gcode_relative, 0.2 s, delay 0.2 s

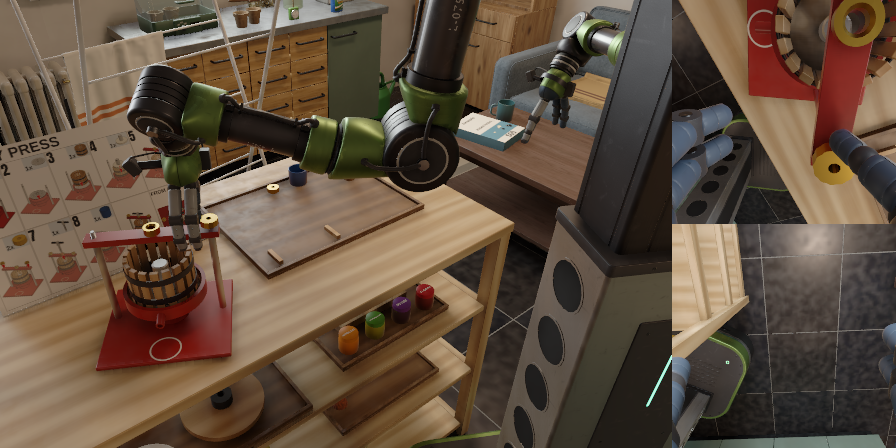R 595 -223 144, 5 2 -100, 52 -85 1, 126, tips 0 -75 146, 12 74 147, -12 74 147. L 177 595 219, -10 1 -99, 99 -4 -11, 66, tips 0 40 145, 12 -43 146, -12 -43 147. Base. Camera -570 470 718, 82 -12 -56, -15 -99 0

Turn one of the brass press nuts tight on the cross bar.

T1 G91 G1 X0.3 Y-0.5 Z-0.3
T2 G91 G1 X-0.1 Y-1.7 Z0.0 A0.0 B0.0 C0.0 S72.4
M100 (base) 0.2 -0.1 0.0
